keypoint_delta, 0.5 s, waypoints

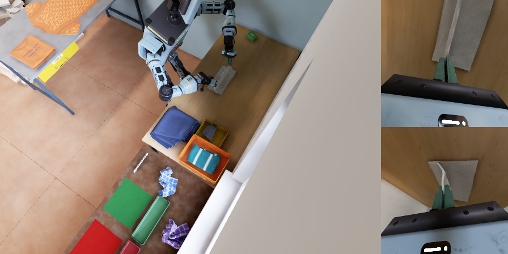R 152 1635 1068, 52 82 23, -78 35 51, 3. L 287 1635 1276, 13 90 -42, -79 35 50, 4. Base. Camera 1725, -3 92 39, 100 3 0

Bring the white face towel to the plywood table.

R456540529525482482535486476 L454541529538484476528481482 B500500500
